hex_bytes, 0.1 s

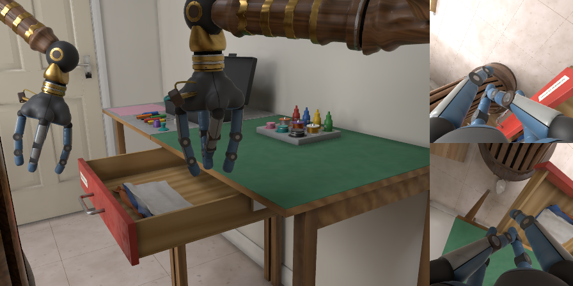R -14 230 714, 0 100 0, -26 0 96, 0, tips 0 27 161, 32 6 189, -1 36 190, -32 4 190. L -493 285 965, -32 93 -18, -33 7 94, 0, tips 0 -27 161, 32 -5 189, -1 -35 190, -64 0 190. Base. Camera 1134, -1 26 97, 100 3 0

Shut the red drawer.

800800800800800800FFF8008008008008008008008008008008008007F07FE826800800800FFF8008008008008008008008008007D68007FD800800800
